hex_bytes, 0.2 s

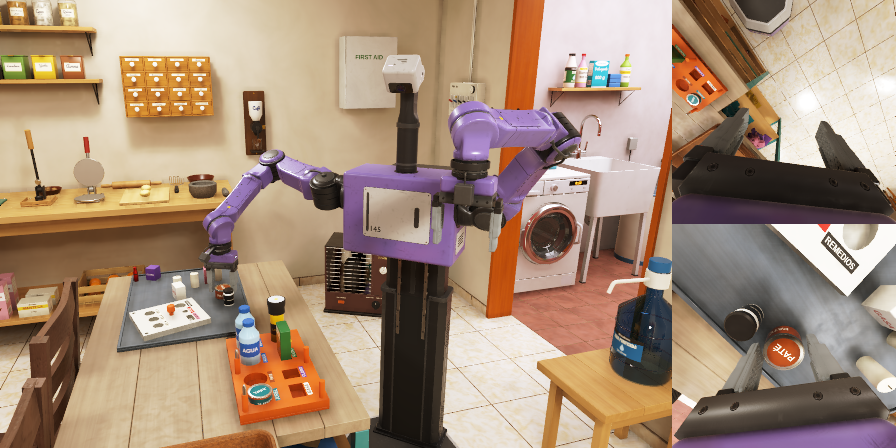R -359 654 1490, 0 100 0, -99 0 15, 62. L 242 303 912, 0 100 0, 90 0 -44, 94. Base. Camera 1534, 0 29 96, 100 0 0

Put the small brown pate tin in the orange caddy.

800800800800800800684800800800800800800000800800800
